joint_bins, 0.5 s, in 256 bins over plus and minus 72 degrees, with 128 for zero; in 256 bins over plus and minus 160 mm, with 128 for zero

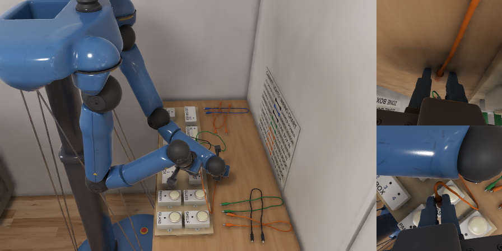R joints 5 -16 140 28 -107 -52, 355 -137 184, 26 43 -86, 86 -50 0, 10. L joints -42 25 56 -36 -98 -65, 488 20 18, 19 61 -77, -95 30 0, 26. Torso joints 788. Base. Camera 292 -1008 1059, 4 80 -60, 100 -4 1

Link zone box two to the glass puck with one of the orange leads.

128 128 128 128 128 128 1 128 128 128 128 128 128 1 128 128 128 128
